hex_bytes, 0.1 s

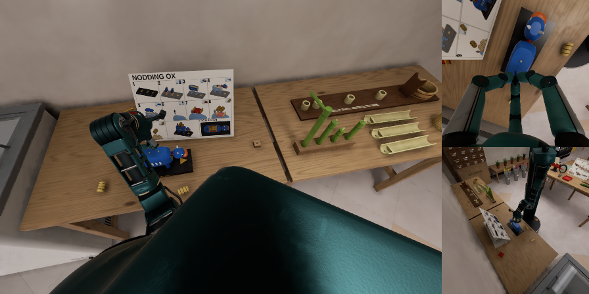R -261 570 366, -2 99 13, 3 13 -99, 8, tips 0 -13 151, 11 6 151, -10 6 151. Base. Head -64 58. Camera 747, 0 85 53, 100 0 0

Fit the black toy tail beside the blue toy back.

78780A83E7958007D5FFF800800800800800800800800800800800800800800
